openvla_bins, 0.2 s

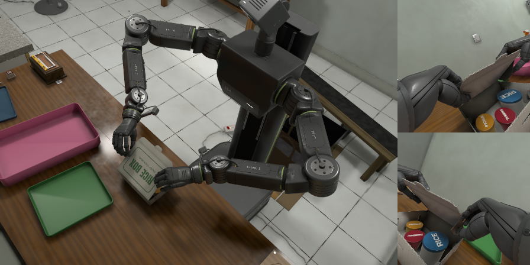R -234 68 1087, 7 99 13, -34 15 -93, 12, tips 12 27 104, 17 52 105, 3 52 105, -11 53 102, -23 54 92. L -129 148 1025, -75 34 57, 63 14 76, 0, tips 11 -30 104, 18 -43 105, 3 -43 104, -11 -41 102, -24 -40 91. Base. Camera 994, 9 -64 -76

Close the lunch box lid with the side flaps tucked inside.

129 128 128 126 127 128 45 129 127 128 128 128 128 128 128 128 128 128 128 128 128 128 129 128 129 126 125 130 1 128 128 128 128 128 128 128 128 128 128 128 128 128 128 128 128 128 128
